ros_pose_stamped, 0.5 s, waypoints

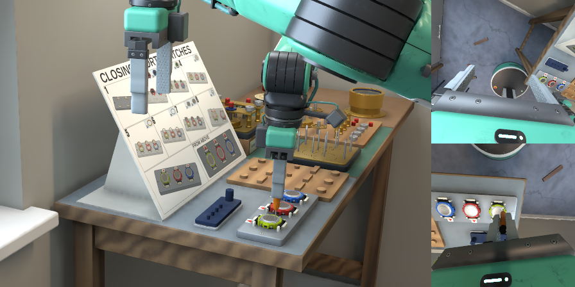R 468 -37 92, 1 0 -100, -3 100 0, 11. L 629 217 309, 0 0 -100, 0 -100 0, 110. Base. Camera 373 1141 545, 17 -94 -30, -98 -19 4
right_pose: {position: {x: 0.4680, y: -0.0371, z: 0.0919}, orientation: {x: -0.013, y: 1.000, z: 0.001, w: 0.004}}
right_gripper: {position: 0.0114}
left_pose: {position: {x: 0.6287, y: 0.2172, z: 0.3088}, orientation: {x: -1.000, y: 0.000, z: 0.001, w: 0.000}}
left_gripper: {position: 0.1100}
base: {forward: 0.0000, left: 0.0000, turn_left: 0.000}

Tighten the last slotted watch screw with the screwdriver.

right_pose: {position: {x: 0.4676, y: -0.0367, z: 0.0901}, orientation: {x: 0.186, y: 0.983, z: 0.002, w: 0.002}}
right_gripper: {position: 0.0000}
left_pose: {position: {x: 0.6291, y: 0.2173, z: 0.3086}, orientation: {x: -1.000, y: 0.000, z: 0.001, w: 0.000}}
base: {forward: 0.0000, left: 0.0001, turn_left: 0.000}
